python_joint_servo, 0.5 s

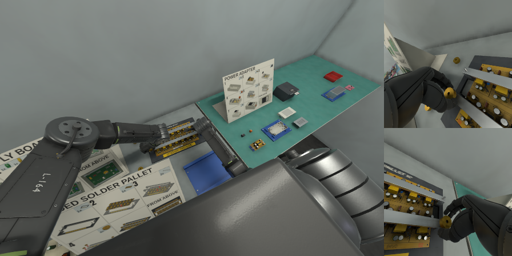R joints 3 10 -10 99 -13 -71 40, 499 -242 847, 0 -1 -100, 89 -45 0, 31, tips 13 18 104, 20 62 105, 5 62 105, -8 35 48, -18 35 43. L joints 80 -2 -133 73 71 -78 155, 493 61 847, 0 0 -100, -41 -91 0, 20, tips 13 -22 104, 20 -54 105, 5 -55 105, -8 -34 53, -17 -33 48. Torso joints 840. Base. Camera 120 -30 1499, 52 -23 -83, -40 -92 0
right.servo_j([0.061, 0.174, -0.173, 1.727, -0.230, -1.245, 0.697])
right.gripper.move(0.031)
right.move_thumb(0.013, 0.018, 0.104)
right.move_index(0.020, 0.062, 0.105)
right.move_middle(0.005, 0.062, 0.105)
right.move_ring(-0.008, 0.035, 0.048)
right.move_little(-0.018, 0.035, 0.043)
left.servo_j([1.392, -0.035, -2.328, 1.271, 1.238, -1.363, 2.698])
left.gripper.move(0.020)
left.move_thumb(0.013, -0.022, 0.104)
left.move_index(0.020, -0.054, 0.105)
left.move_middle(0.005, -0.055, 0.105)
left.move_ring(-0.008, -0.034, 0.053)
left.move_little(-0.017, -0.033, 0.048)
torso.move(0.840)
base.move(0.000, 0.000, 0.000)

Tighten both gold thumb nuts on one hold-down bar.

right.servo_j([0.231, 0.683, -0.449, 1.559, 1.019, -0.916, -0.525])
right.gripper.move(0.034)
right.move_thumb(0.013, 0.017, 0.104)
right.move_index(0.020, 0.063, 0.105)
right.move_middle(0.005, 0.063, 0.105)
right.move_ring(-0.008, 0.034, 0.054)
right.move_little(-0.018, 0.034, 0.048)
left.servo_j([1.390, 0.324, -2.292, 1.674, 0.424, -0.967, 2.035])
left.gripper.move(0.005)
left.move_thumb(0.014, -0.035, 0.100)
left.move_index(0.019, -0.048, 0.103)
left.move_middle(0.005, -0.050, 0.103)
left.move_ring(-0.008, -0.034, 0.050)
left.move_little(-0.017, -0.033, 0.045)
